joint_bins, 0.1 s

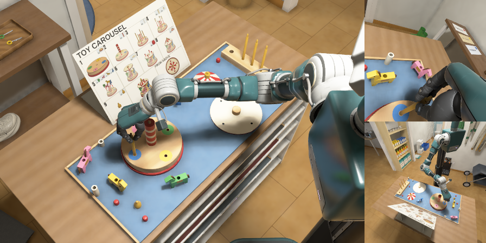R joints 6 36 -5 102 36 -63 6, 533 -283 160, 4 5 -100, 99 10 5, 2, tips 16 37 124, 24 52 126, 6 55 125, -10 42 60, -21 40 54. Torso joints 891. Base. Camera 392 365 1193, -1 -56 -83, -100 2 1

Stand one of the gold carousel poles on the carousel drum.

128 128 128 128 128 128 128 9 128 128 128 128 128 128 128 129 128 128 128 128 128 128 128 128 128 128 128
